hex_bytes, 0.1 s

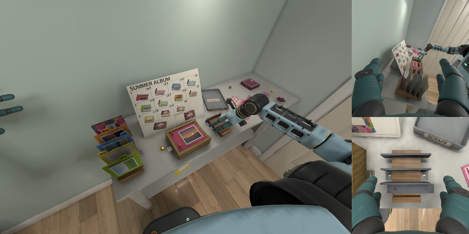R 268 539 431, -18 93 32, 88 0 48, 112, tips 19 -72 128, 19 72 128, -19 72 128, -19 -72 128. L -428 228 214, 83 15 53, 55 -26 -79, 112, tips 19 66 131, 19 -66 131, -19 -66 131, -19 66 131. Base. Head -20 49. Camera 591, 0 75 66, 100 0 0

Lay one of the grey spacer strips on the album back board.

7FB7FE848800800800000800800800800800800800800800800800800800800800800800800000800800800800800800800800800800800800800800800800800
